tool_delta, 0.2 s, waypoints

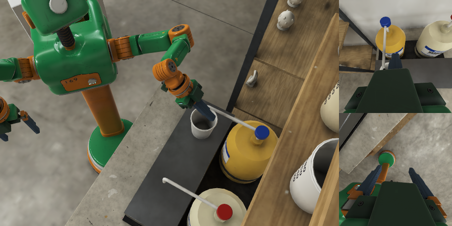R -435 854 343, 0 100 0, -96 0 -27, 80. L 133 896 418, 63 72 -29, -44 3 -90, 0. Camera 1252, 0 90 43, 100 0 0

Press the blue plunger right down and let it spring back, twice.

R500499500500500500500 L576476560495508503500
